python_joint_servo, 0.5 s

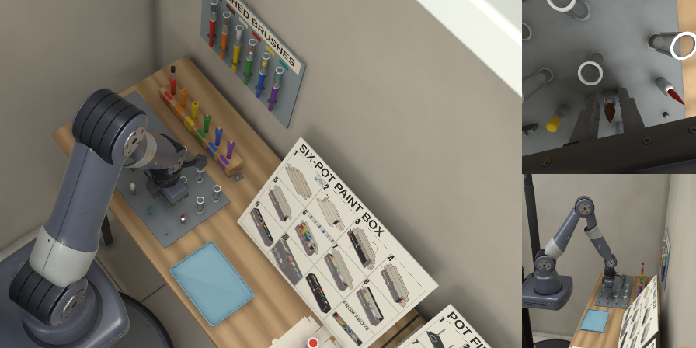R joints -15 41 109 0 29 17, 405 96 27, 0 0 -100, -3 -100 0, 26. Torso joints 510. Base. Camera 8 -443 1509, 37 27 -89, 74 -66 11
arm.servo_j([-0.268, 0.721, 1.906, 0.005, 0.513, 0.291])
arm.gripper.move(0.026)
torso.move(0.510)
base.move(0.000, 0.000, 0.000)

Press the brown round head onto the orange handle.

arm.servo_j([-0.268, 0.730, 1.903, 0.004, 0.507, 0.292])
arm.gripper.move(0.000)
